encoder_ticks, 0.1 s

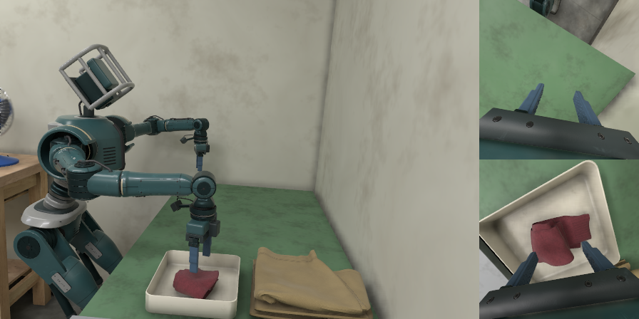R joints 86 60 -83 65 -92 92 -161, 524 -473 85, 0 3 -100, 23 97 3, 85. L joints 98 77 -89 107 94 -98 44, 404 394 138, 0 0 -100, -24 97 0, 58. Torso joints 297. Base. Camera 621 -1413 551, -1 98 -20, 100 3 7
3025,2726,1104,2790,1003,3096,211,85,3161,2927,1036,3269,3119,937,2549,58,297,0,0,2048

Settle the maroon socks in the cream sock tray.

3018,2736,1124,2769,1044,3091,181,85,3161,2927,1036,3269,3119,937,2549,58,297,0,0,2048
